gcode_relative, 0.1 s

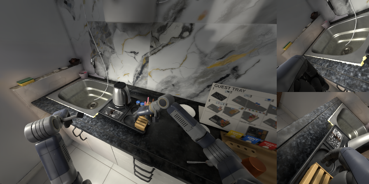R 513 -10 932, 2 0 -100, 31 95 1, 79, tips 15 0 124, 24 94 125, 7 94 125, -10 40 66, -21 39 59. L 440 395 1007, 21 13 -97, -83 -50 -25, 0, tips 21 -44 80, 17 -48 125, 6 -44 74, -10 -40 66, -22 -39 60. Base. Camera 119 6 1473, 80 2 -61, 3 -100 0

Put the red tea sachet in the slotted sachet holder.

T1 G91 G1 X0.3 Y-0.2 Z-0.2 A0.0 B0.0 C0.0 S78.9
T2 G91 G1 X0.4 Y-0.2 Z-0.1
M100 (base) -10.6 -23.5 2.6
